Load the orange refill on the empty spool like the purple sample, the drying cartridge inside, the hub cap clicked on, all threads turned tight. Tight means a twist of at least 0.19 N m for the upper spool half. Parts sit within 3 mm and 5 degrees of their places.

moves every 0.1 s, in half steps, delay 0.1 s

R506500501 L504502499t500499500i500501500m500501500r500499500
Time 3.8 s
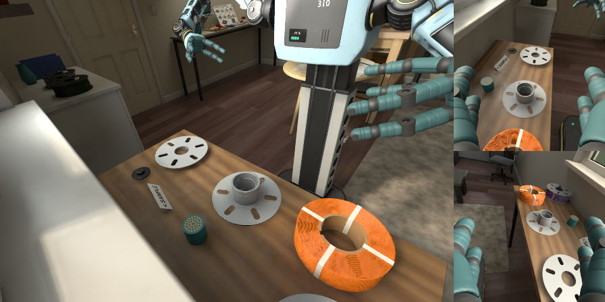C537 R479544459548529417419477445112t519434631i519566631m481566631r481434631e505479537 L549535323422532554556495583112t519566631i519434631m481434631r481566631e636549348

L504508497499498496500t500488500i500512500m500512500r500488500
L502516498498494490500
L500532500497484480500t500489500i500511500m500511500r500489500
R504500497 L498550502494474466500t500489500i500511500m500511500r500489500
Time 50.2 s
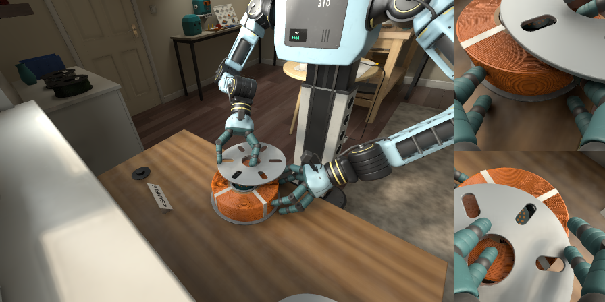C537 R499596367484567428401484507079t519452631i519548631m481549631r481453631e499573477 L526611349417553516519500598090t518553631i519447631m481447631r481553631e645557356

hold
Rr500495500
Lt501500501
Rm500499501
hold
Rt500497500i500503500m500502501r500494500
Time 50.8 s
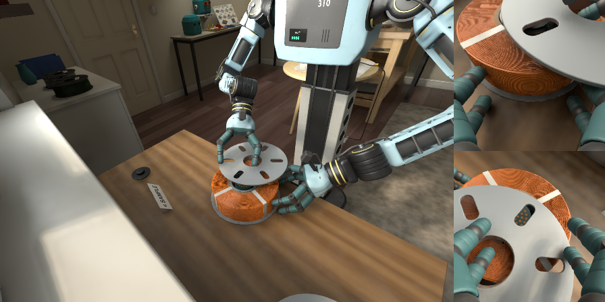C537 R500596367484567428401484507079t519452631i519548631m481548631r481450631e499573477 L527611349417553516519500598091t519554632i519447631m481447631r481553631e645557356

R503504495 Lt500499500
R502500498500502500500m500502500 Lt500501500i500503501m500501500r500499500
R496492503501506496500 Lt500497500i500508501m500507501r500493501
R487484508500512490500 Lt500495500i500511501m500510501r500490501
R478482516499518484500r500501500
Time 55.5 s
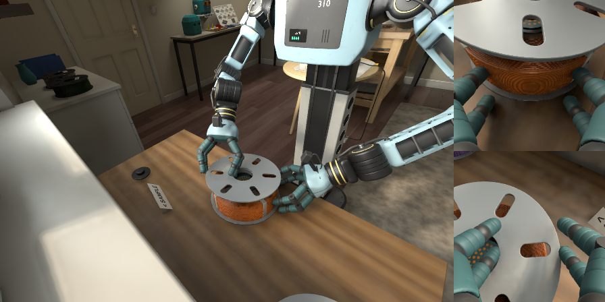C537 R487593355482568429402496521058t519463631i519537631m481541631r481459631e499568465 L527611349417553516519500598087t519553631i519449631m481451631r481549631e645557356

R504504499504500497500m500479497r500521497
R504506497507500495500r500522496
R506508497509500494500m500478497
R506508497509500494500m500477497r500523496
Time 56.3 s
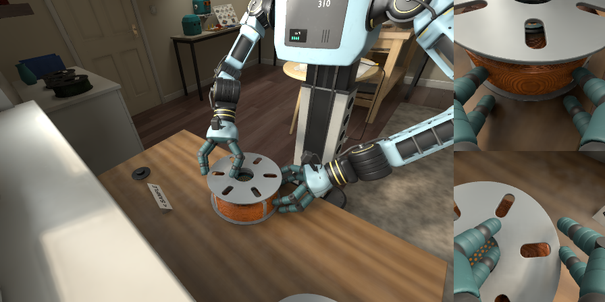C537 R487595355485573434402499521058t519463631i519537631m481541631r481459631e499567463 L527611349417553516519500598087t519553631i519449631m481451631r481549631e645557356

R502518500
R502518500m500473496r500527495
R502516498r500528495
Rm500472495
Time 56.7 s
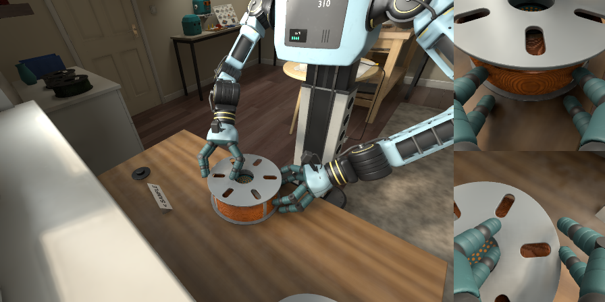C537 R487597355485574434402499521058t519463631i519537631m481541631r481459631e499567463 L527611349417553516519500598087t519553631i519449631m481451631r481549631e645557356

Rm500471495r500529495
R504504499m500470495r500529494
Rm500470494r500530494
Rm500469494
Rm500468494r500531494
Rt500493500i500507500m500474496r500525496
Rt500489500i500511500m500479498r500520498
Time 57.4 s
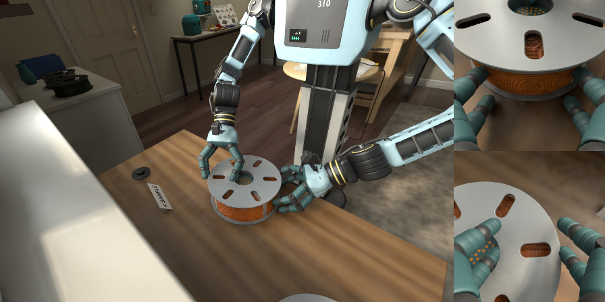C537 R487598355485574434402499521060t519462631i519538631m481541631r481460631e499567463 L527611349417553516519500598087t519553631i519449631m481451631r481549631e645557356

Rm500480499r500519499
Rm500481499r500517499
Rm500482499r500516499
Rm500483499r500514499
Rm500484500r500513500
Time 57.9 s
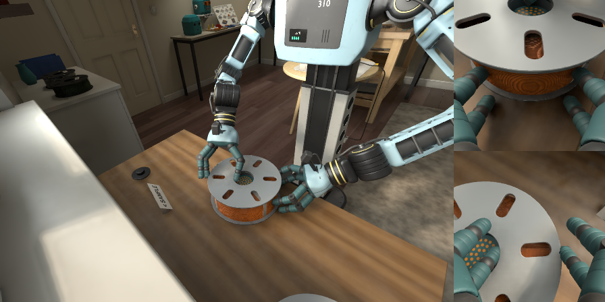C537 R487598355485574434402499521079t519452631i519548631m481542632r481457631e499567463 L527611349417553516519500598087t519553631i519449631m481451631r481549631e645557356

Rm500486500r500512500
Rm500487500r500510500
Rm500488500r500509500
Rm500489500r500508500
Rm500490500r500506500
Rm500491500r500505500
Rm500493500r500504500
Rm500494500r500502500
Rm500495500r500501500
Rm500496500r500500499
Rm500497500r500499500
Rm500498500r500498500
Rm500499500r500498500
Rm500500499r500496500
Rm500501500
Rm500502500r500496500
R502498498m500502500
R502492498m500503500
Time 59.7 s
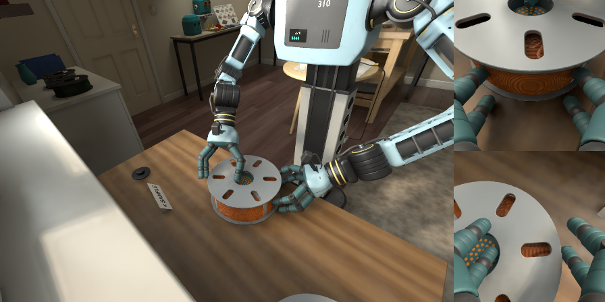C537 R487598355485574434402499521079t519452631i519548631m481545631r481453632e500568463 L527611349417553516519500598087t519553631i519449631m481451631r481549631e645557356

R502480498
R502472500m500503500
R502474500
hold
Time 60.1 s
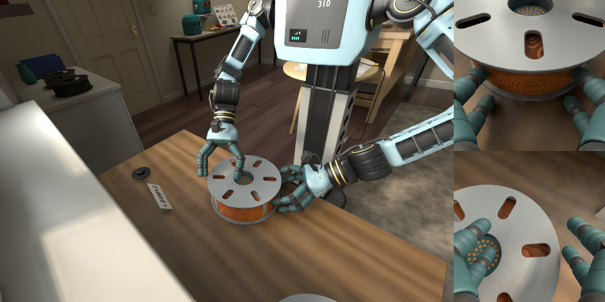C537 R487595355485574434402499521079t519452631i519548631m481547631r481452632e499567463 L527611349417553516519500598087t519553631i519449631m481451631r481549631e645557356

hold
hold
hold
hold
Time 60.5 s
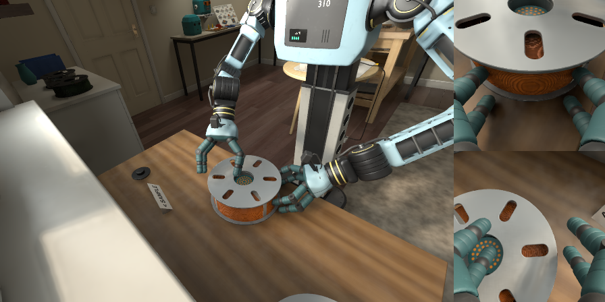C537 R487593355485574434402499521079t519452631i519548631m481548631r481452632e499566463 L527611349417553516519500598087t519553631i519449631m481451631r481549631e645557356

R502502510499496504500
R502500524495492509500
R503498550493484517500
R504496568490478522500e459510615
R504498570492478522500
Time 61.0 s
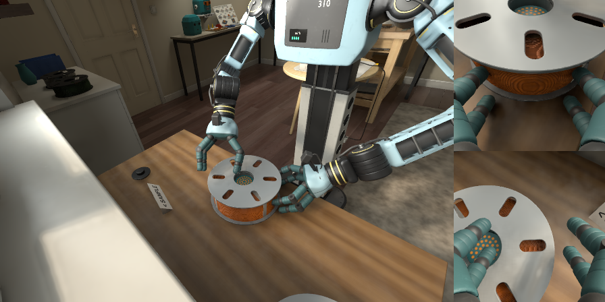C537 R487592359484571431402494516079t519452631i519548631m481548631r481452632e496568470 L527611349417553516519500598087t519553631i519449631m481451631r481549631e645557356

R506500558493482519500
R517508538
R530516519
R549518504
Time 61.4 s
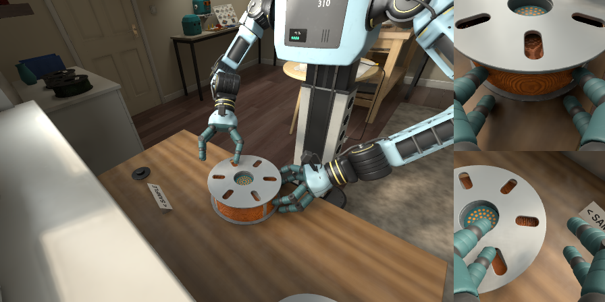C537 R488592368484567427401485508079t519452631i519548631m481548631r481452632e494570479 L527611349417553516519500598087t519553631i519449631m481451631r481549631e645557356

R567514490
R589512462
R597512428
R581512393e535500423
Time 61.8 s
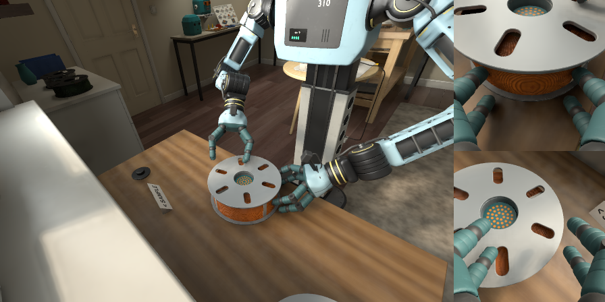C537 R500593365485567427401485507079t519452631i519548631m481548631r481453631e500572475 L527611350417553516519500598087t519552631i519449630m481451631r481549631e645557356

R550512368r500498500e529482408
R501512364500500502500e515464410
R458512371e501452421
R412512402
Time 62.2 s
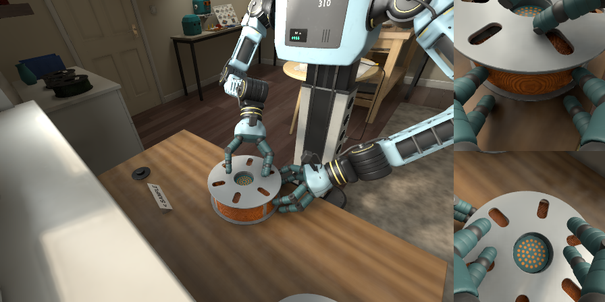C537 R503593345485567427401485507079t519452631i519548631m481548631r481454631e505567456 L527611349417553516519500598087t519552631i519450631m481451631r481549631e645557356

R383512435r500495500
R367512484
R367512531r500495500
R390512578e427514604
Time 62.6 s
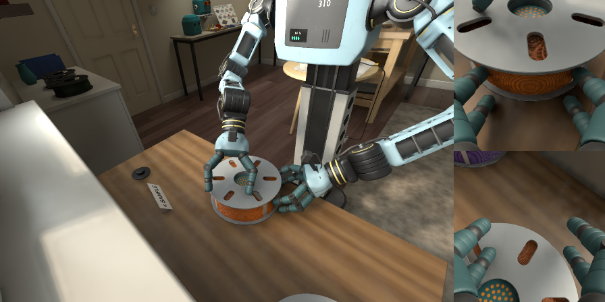C537 R488593339486567427401486507079t519452631i519548631m481548631r481450631e501561452 L527611349417553516519500598087t519552631i519450631m481451631r481549631e645557356

R424512615e428528638
R476512632r500500501
R525512634
R576512611
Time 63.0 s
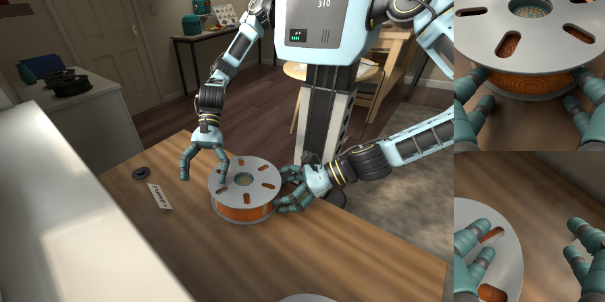C537 R477594355485566426401486508079t519452631i519548631m481548631r481452631e494566470 L526611349417553516519500598086t518552631i519450631m481451631r481549631e645557356

R611512580r500497500
R633512532
R639512484e535528504
R623512434r500494500e539516457
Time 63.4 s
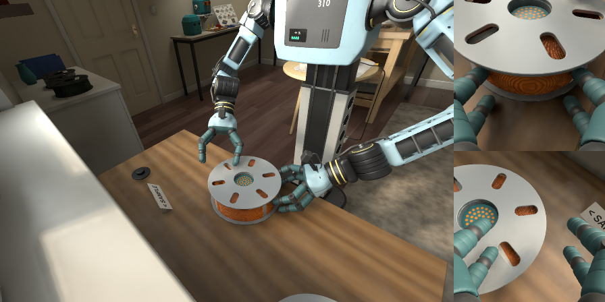C537 R495594367485566427401485507079t519452631i519548631m481548631r481454631e498572477 L527611349417553516519500598086t518552631i519450631m481451631r481549631e645557356

R594512397r500494500e538500424
R547512372r500495500
R503514364r500495499
R454514376r500494499
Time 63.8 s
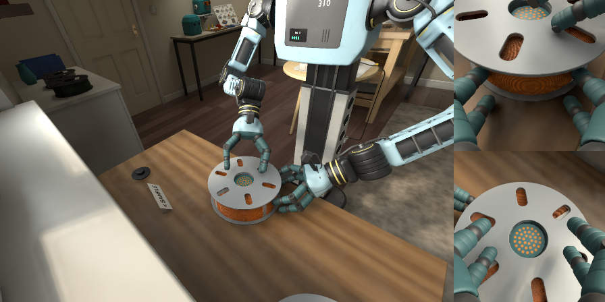C537 R505594353484567427401485508079t519452631i519548631m481548631r481454632e506570461 L527611349417553516519500598086t518552631i519450631m481451631r481549631e645557356

R414512399r500493499
R382512441r500491499
R367512484r500490500e442470516
R372512536r500493500e428494563
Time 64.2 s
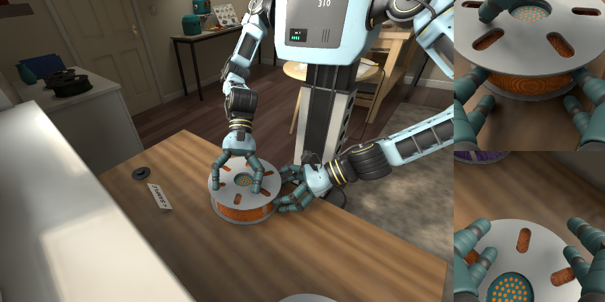C537 R493594339485567427401486507079t519452631i519548631m481548631r481450630e504562451 L527611349417553516519500598086t518552631i519450631m481451631r481549631e645557356

R390512580e423514605
R429514618r500501501
R472514635r500501501
R519516625r500501500
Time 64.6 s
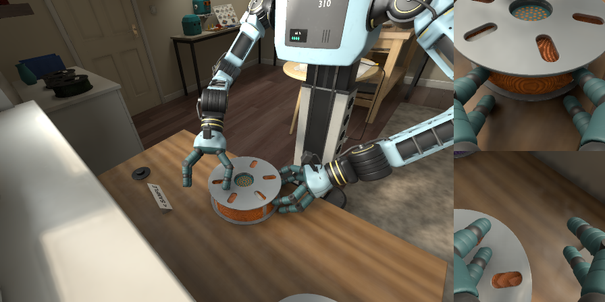C537 R477594350485566426401486508079t519452631i519548631m481548631r481449631e495565465 L526611349417553516519500598086t518552631i519450631m481451631r481549631e645557356

R550516603
R567516574r500501500
R571516549
R568516529r500503501
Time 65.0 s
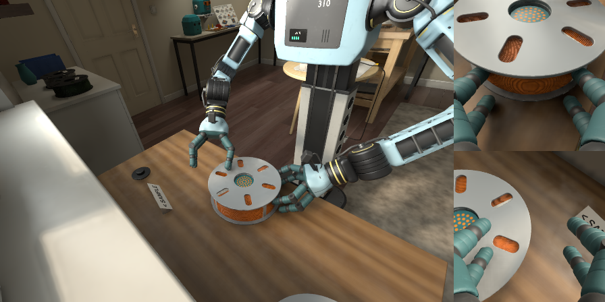C537 R483595366485566426401486508079t519452631i519548631m481548631r481448630e496571479 L527611349417553516519500598086t518552631i519450631m481451631r481549631e645557356

R562516516
R556516507r500499500e503508530
R551516501e500504524
R546514496r500490500
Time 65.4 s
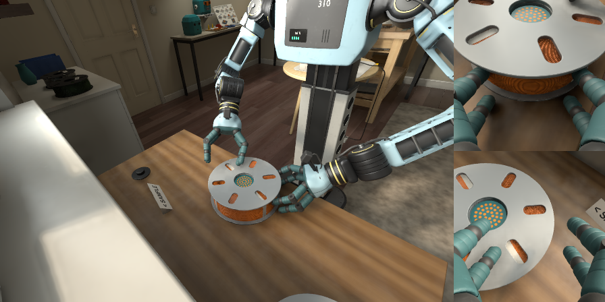C537 R493595368484566426401486508079t519452631i519548631m481548631r481463631e498573480 L526611349417553516519500598086t518552631i519451631m481451631r481549631e645557356

R543514493r500485500
R537514490r500480499
R532514486r500476499
Rr500472498
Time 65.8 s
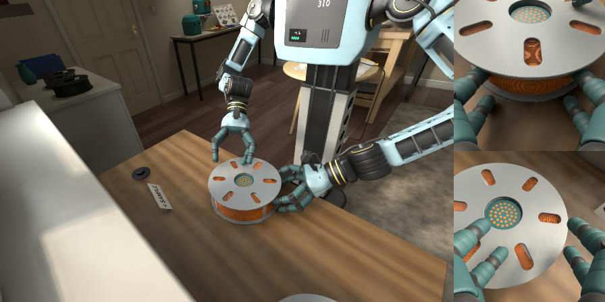C537 R497595368484566427401485508079t519452631i519548631m481548631r481466631e500574478 L526611349417553516519500598086t518552631i519450631m481451631r481549631e645557356

R515514491r500472497
Rr500472496
Rr500472496
Rr500471495
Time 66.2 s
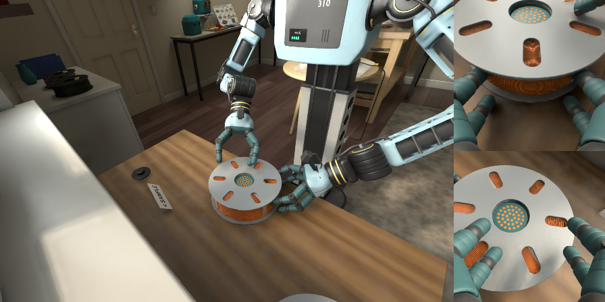C537 R498595367484566427401485507079t519452631i519548631m481548631r481459631e500574477 L527611349417553516519500598086t518552631i519450631m481451631r481549631e645557356

Rr500470495
R508512497r500469494
R508502497r500468494 L507508493i500501500
R500488498500502502500t500507501i500495500m500495500r500492500 L509508492t500501500i500499500m500499500r500501500
R468474503500510500500t500513501i500489500m500489500r500507500 L515508491t500503500i500497500m500496500r500504500
R429466512496520499500t500513500i500488500r500509499 L521508492t500506500i500494500m500494500r500506500
